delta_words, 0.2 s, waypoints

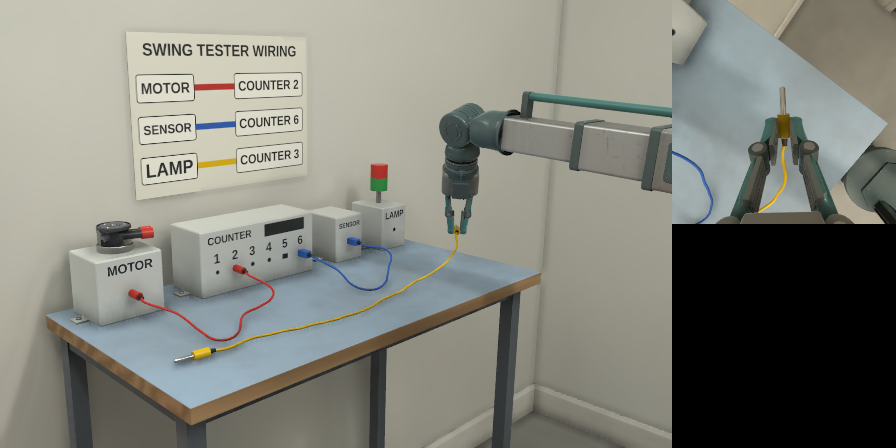R 254 337 1418, 5 94 34, 99 0 -14, 13. Base. Camera 426, 0 23 97, 100 0 0

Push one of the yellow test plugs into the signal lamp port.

R left 15 down 1 away 23 ccw 12 close 13 B500500500
